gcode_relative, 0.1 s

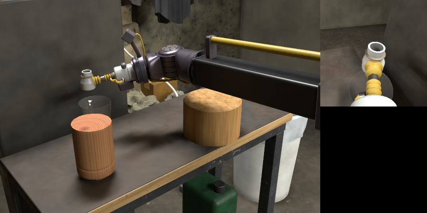R 1153 162 142, 49 85 -18, 84 -40 37, 0. Camera 395 557 463, 71 -56 -42, -62 -78 -2

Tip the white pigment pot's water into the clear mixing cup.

G91 G1 X7.4 Y-3.8 Z-6.1
